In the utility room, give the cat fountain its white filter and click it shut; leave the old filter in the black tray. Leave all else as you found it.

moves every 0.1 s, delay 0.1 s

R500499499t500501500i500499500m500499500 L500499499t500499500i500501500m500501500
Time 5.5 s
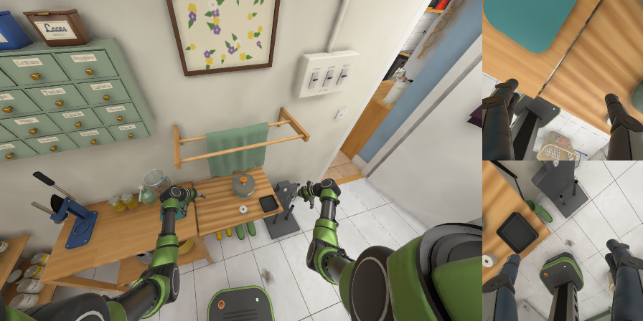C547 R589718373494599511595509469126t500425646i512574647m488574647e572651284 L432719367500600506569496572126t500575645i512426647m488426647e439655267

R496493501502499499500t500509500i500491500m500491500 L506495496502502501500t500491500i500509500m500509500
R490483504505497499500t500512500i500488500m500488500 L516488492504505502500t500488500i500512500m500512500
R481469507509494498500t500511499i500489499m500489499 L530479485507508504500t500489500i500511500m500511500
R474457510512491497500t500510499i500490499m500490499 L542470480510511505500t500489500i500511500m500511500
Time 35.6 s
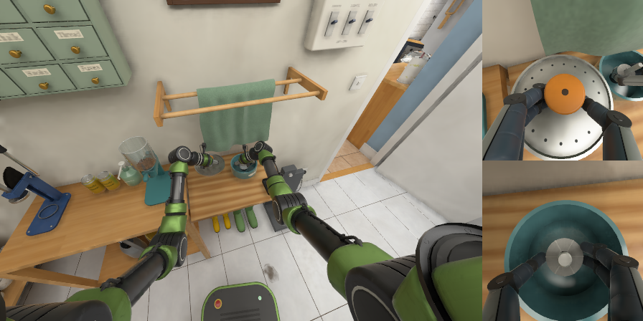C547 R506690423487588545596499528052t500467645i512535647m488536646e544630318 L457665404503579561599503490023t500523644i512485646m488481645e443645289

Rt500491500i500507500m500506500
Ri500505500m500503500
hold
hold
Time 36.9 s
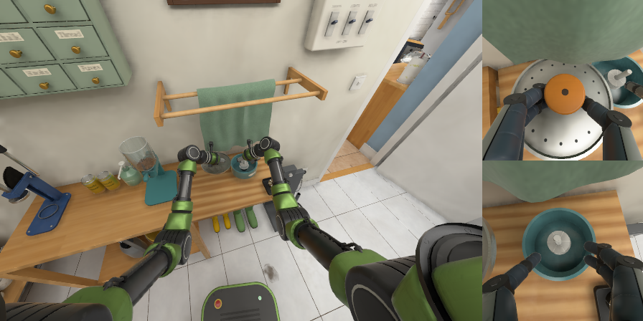C547 R513671416488586550597499524066t500458645i512541647m488541646e548640308 L468665408502579562600503493023t500523644i512485646m488481645e447643291

R566488521505504501500 L561501522502495499500
R567490522505504501500 L559501522502496499500
R565491521505504501500 L556502520502496499500
R562492519505504501500 L552502518502496499500
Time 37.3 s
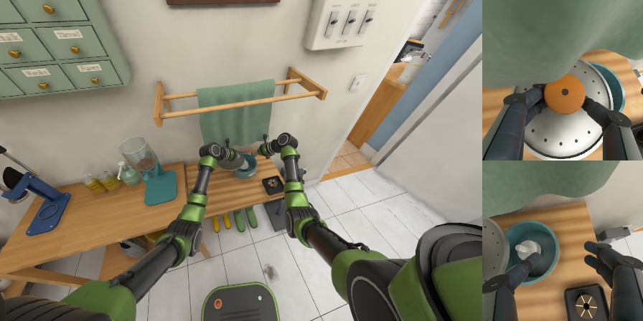C547 R537665423490582556598499518066t500458645i512541647m488541646e558638310 L491666417499578563600502499023t500523644i512485646m488481645e458637299

R552493516505504501500 L543502514501496499500
R540494512 L533500511
R523496507502502500500 L519499506
R510496503 Lt500471487i500519492m500529484
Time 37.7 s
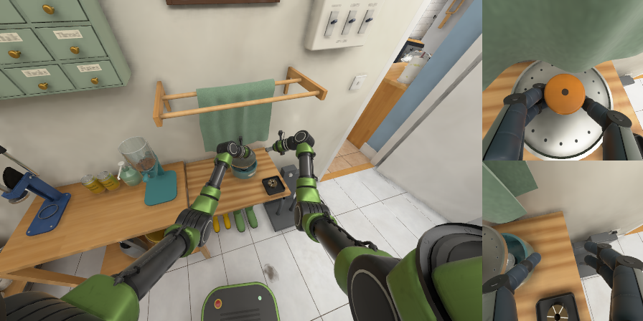C547 R554663428491579560599500514066t500458645i512541647m488541646e564635313 L505668422497578563600501503023t500523644i512485646m488481645e464631303

L501498499501500499500
hold
hold
L500499499
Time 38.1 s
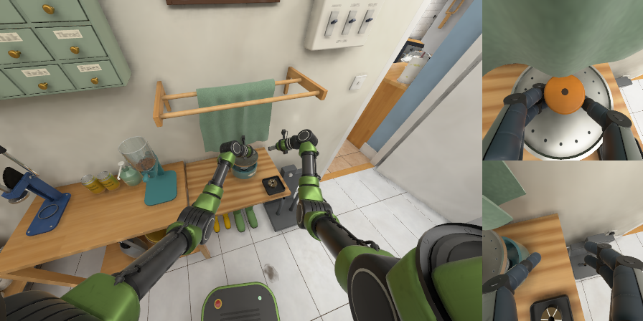C547 R556663429492579561599500514066t500458645i512541647m488541646e565635313 L506667423498577564600500504023t500523644i512485646m488481645e465631303

L500499499
hold
hold
hold
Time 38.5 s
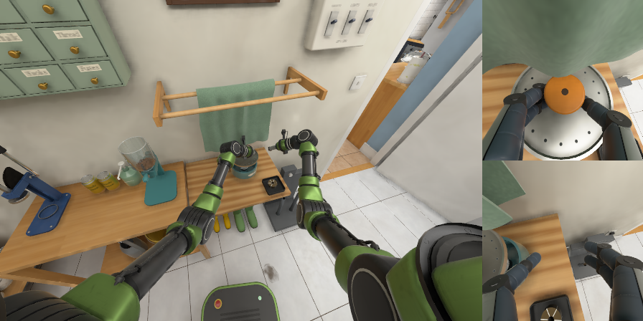C547 R556663429492579561599500514066t500458645i512541647m488541646e565635313 L506668423498577564600500504023t500523644i512485646m488481645e465631303

R497498498 L498498498
L498498498
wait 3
L498503498
L498508498501500501500
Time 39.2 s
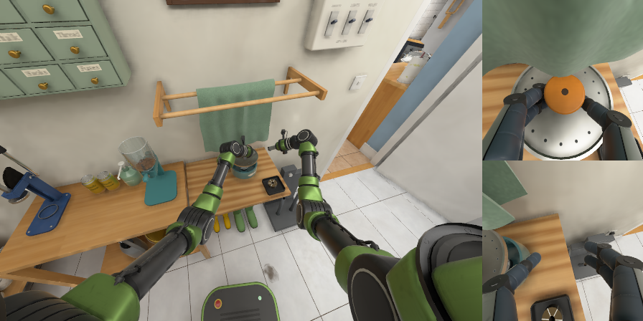C547 R555663429492579561599500514066t500458645i512541647m488541646e565635313 L506667423498577564600500504023t500523644i512485646m488481645e465631303

L498514499
L499517499
L500521499
L500524498
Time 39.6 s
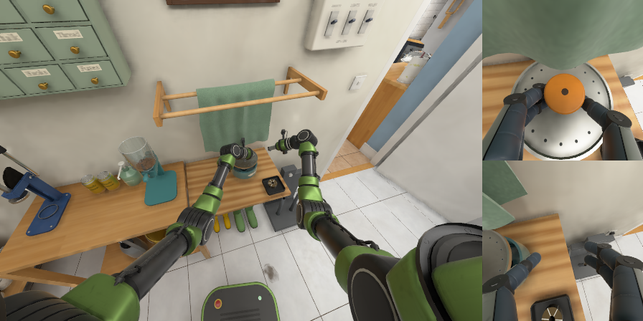C547 R555663429492579561599500514066t500458645i512541647m488541646e565635313 L506673423497577564600501504023t500523644i512485646m488481645e465631303

L499524498
L499521498
L499517498
L499514499
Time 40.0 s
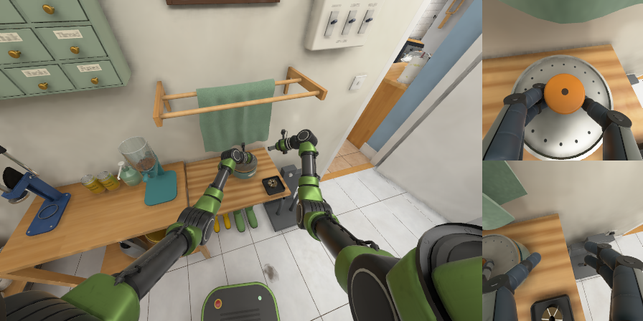C547 R555663429492579561599500514066t500458645i512541647m488541646e565635313 L506680423497577564600501504023t500523644i512485646m488481645e465631303

L499514498
L499517498
L498517498
L498516498t500470486i500523489m500524492
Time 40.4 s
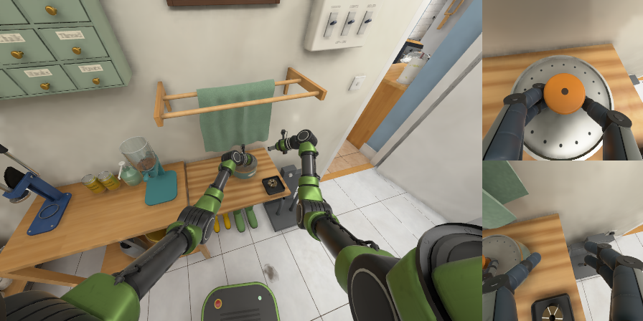C547 R556663430492579561599500514066t500458645i512541647m488541646e565635315 L506682425497575566600501504022t500523644i512485646m488481644e465630305

hold
hold
hold
L498510497
L498505497
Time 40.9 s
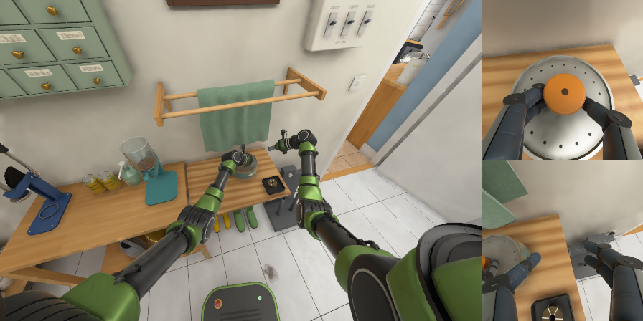C547 R555663430492579561599500514066t500458645i512541647m488541646e565635315 L506682425497575566600501504022t500523644i512486645m488481644e465630306

L498500498
L498496498
L498495498
hold
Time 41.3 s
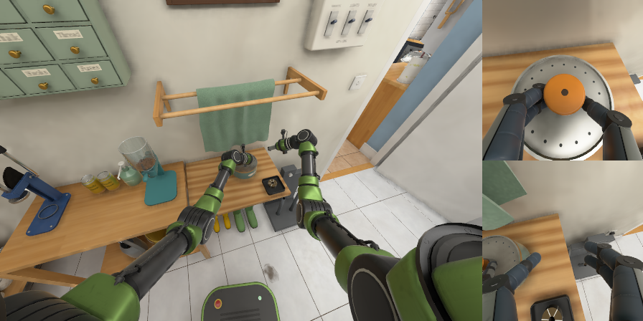C547 R555663429492579561599500514066t500458645i512541647m488541646e565635313 L506682423497577564600501504022t500523644i512486646m488481645e465631304

hold
L499496498
hold
R499499498
L499497498t500484494i500512495m500513496
L499499498t500501500i500501500m500501500
L499500498t500501500i500499500m500499500
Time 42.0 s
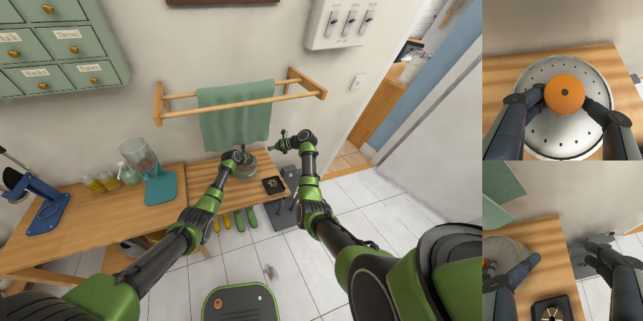C547 R555663429492579561599500514066t500458645i512541647m488541646e565635313 L506682423496577564600501504023t500524644i512485646m488481646e465631303

Lt500502500i500497500m500497500
L499496495t500502500i500496500m500496500
L500488488t500507500i500487500m500491500
L500477479500501500500t500515500i500481500m500486500
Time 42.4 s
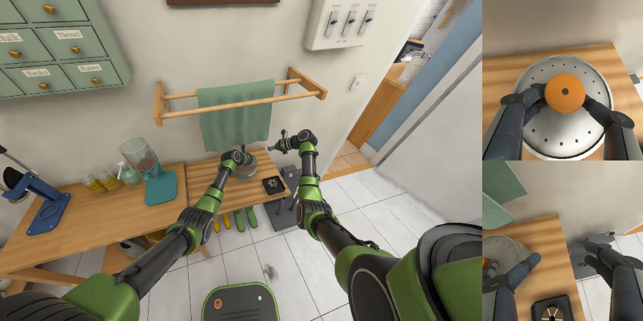C547 R556663429492579561599500514066t500458645i512541647m488541646e565635313 L506681422497577564600501504031t500528645i512481646m488477646e465631303

L500466471500503500500t500511501m500488501
L496460465499506500500t500505501i500490500m500492501
L488457463499509500500
L474462469499511500500t500499500i500498500m500498500
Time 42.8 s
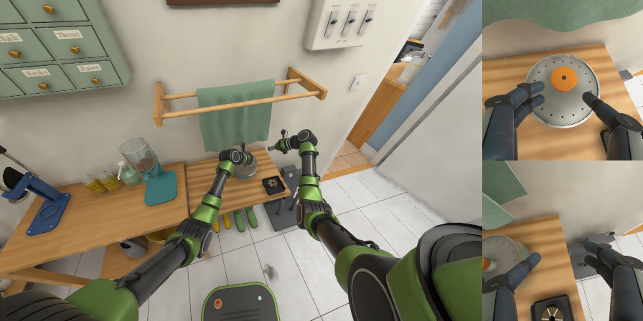C547 R556663429492579561599500514066t500458645i512541647m488541646e565635313 L506670413500577564600501499057t500539646i512464646m488465647e463638296

L458472479498511499500
L444482488498511499500
L437488493498511500500
L436491495499510500500
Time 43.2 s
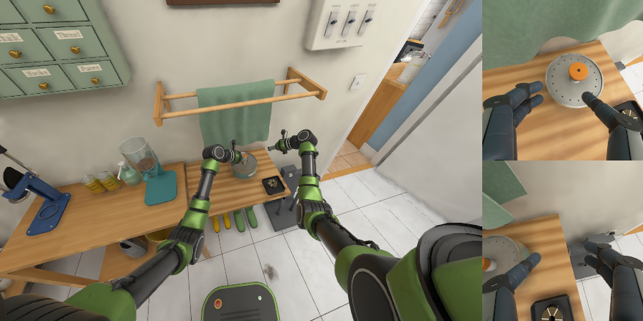C547 R555663429492579561599500514066t500458645i512541647m488541646e565635313 L492661406508578563599500487058t500538646i512463646m488463647e456642292

L439492496499509500500
L446493497499508500500
L457494498499507500500
L471496498
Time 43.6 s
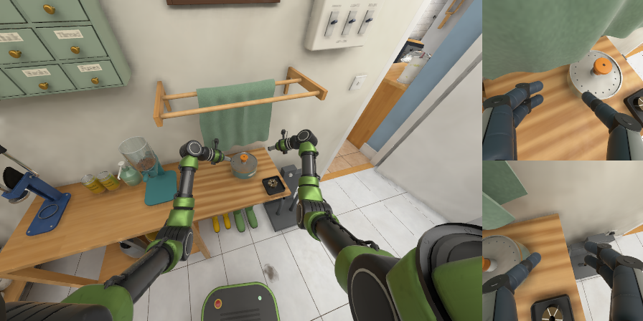C547 R556663429492579561599500514066t500458645i512541647m488541646e565635313 L471658405516578560597500475058t500538646i512463646m488463647e446642294

hold
hold
hold
hold
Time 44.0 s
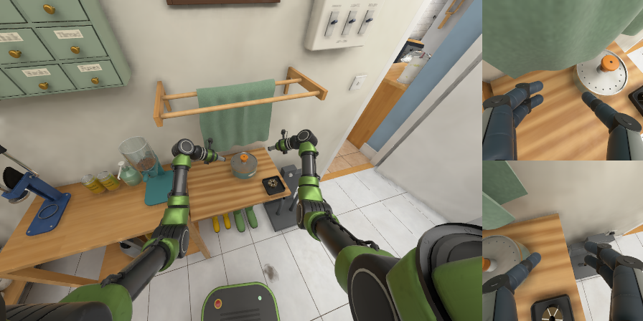C547 R556663429492579561599500514066t500458645i512541647m488541646e565635313 L468658405517578560596500473058t500538646i512463646m488463647e444641294

hold
hold
L500500499
hold
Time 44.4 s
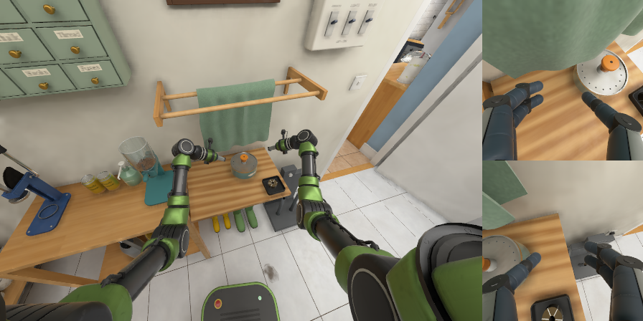C547 R556663429492579561599500514066t500458645i512541647m488541646e565635313 L468658405517579560596500473058t500538646i512463646m488463647e444641294

hold
hold
hold
hold
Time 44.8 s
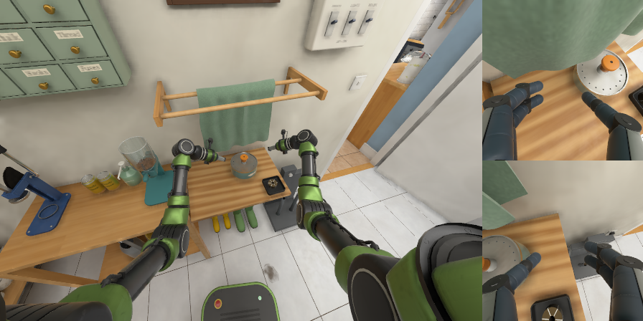C547 R556663429492579561599500514066t500458645i512541647m488541646e565635313 L468658405517579560596500473058t500538646i512463646m488463647e444641294

done
